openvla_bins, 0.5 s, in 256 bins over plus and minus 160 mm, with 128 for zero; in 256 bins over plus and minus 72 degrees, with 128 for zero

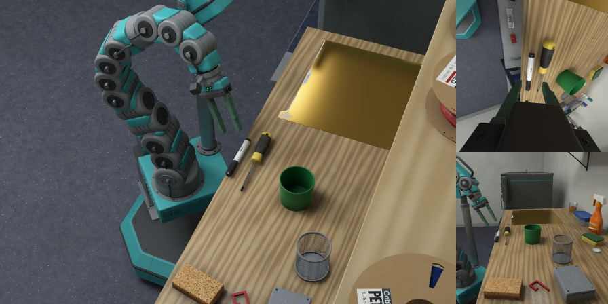R 6 -65 1813, 35 87 34, 78 -7 -62, 43. Camera 2317, -4 -64 -77

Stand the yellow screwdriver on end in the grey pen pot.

178 126 132 133 118 137 137
